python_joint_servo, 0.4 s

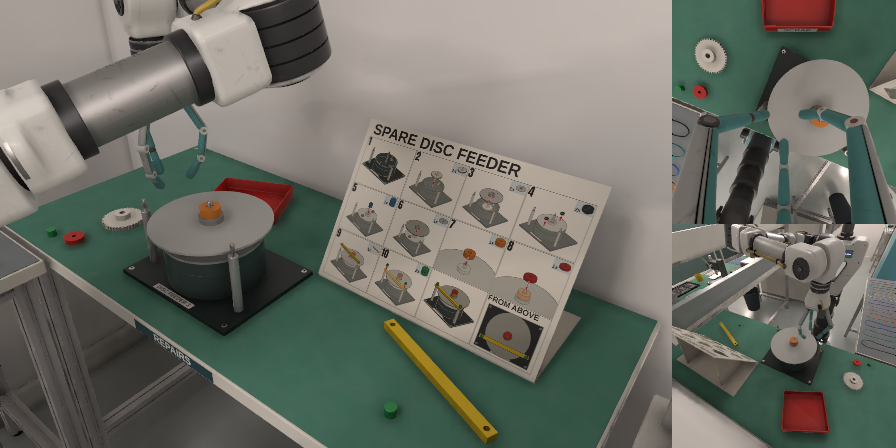R joints 109 26 -99 99 -75 86 -13, 457 9 194, 0 1 -100, -9 -100 -1, 51, tips 0 -32 199, 28 16 199, -28 16 199. Torso joints 369. Base. Camera -64 -774 627, 67 54 -51, 62 -78 0
arm.servo_j([1.898, 0.445, -1.721, 1.724, -1.309, 1.508, -0.228])
arm.gripper.move(0.051)
arm.move_thumb(0.000, -0.032, 0.199)
arm.move_index(0.028, 0.016, 0.199)
arm.move_middle(-0.028, 0.016, 0.199)
torso.move(0.369)
base.move(0.000, 0.000, 0.000)

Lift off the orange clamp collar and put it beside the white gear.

arm.servo_j([1.881, 0.587, -1.769, 1.744, -1.353, 1.495, -0.036])
arm.move_thumb(0.000, -0.031, 0.199)
arm.move_middle(-0.028, 0.017, 0.199)
